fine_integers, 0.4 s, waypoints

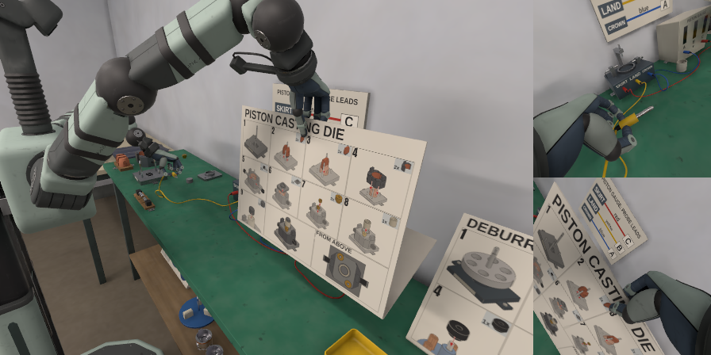R 462 -541 446, 7 0 -100, 96 25 7, 0, tips 13 32 104, 19 43 106, 4 40 103, -11 39 101. L 420 113 152, -3 -47 -88, -100 7 -1, 3, tips 15 -27 90, 16 -48 92, 6 -38 52, -9 -37 46. Base. Camera 75 -927 570, 56 74 -38, 80 -60 0
46180,-54067,44624,18850,24443,739,0,1324,3243,10370,1862,4250,10565,381,4007,10314,-1052,3869,10096,42002,11316,15168,18758,-20124,4752,291,1528,-2742,8965,1611,-4808,9156,558,-3778,5192,-908,-3684,4601,0,0,0

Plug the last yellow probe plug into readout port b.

46104,-53911,44802,18831,24424,730,0,1654,7145,7671,1435,2056,9366,484,2687,9323,-994,3643,9975,41950,11432,15191,18753,-20131,4760,0,1631,-3511,8652,1739,-3991,8725,556,-3777,5169,-905,-3696,4580,12,2,0
